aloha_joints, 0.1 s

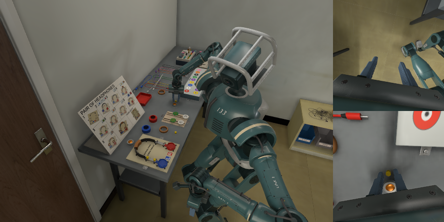R joints 59 124 -94 120 -90 55 105, 161 -535 20, 1 0 -100, -94 34 -1, 27. L joints 75 82 -85 136 81 -84 19, 303 298 66, 1 0 -100, -59 -81 0, 57. Torso joints 344. Base. Camera 518 716 950, -17 -76 -62, -97 22 0
[1.305, 1.423, -1.477, 2.380, 1.414, -1.474, 0.336, 0.52, 1.035, 2.166, -1.649, 2.103, -1.572, 0.960, 1.839, 0.25, 0.344, 0.000, 0.000, 0.000]

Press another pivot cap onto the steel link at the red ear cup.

[1.305, 1.424, -1.477, 2.380, 1.414, -1.473, 0.335, 0.52, 1.032, 2.159, -1.658, 2.101, -1.580, 0.949, 1.847, 0.00, 0.344, 0.000, 0.000, 0.000]
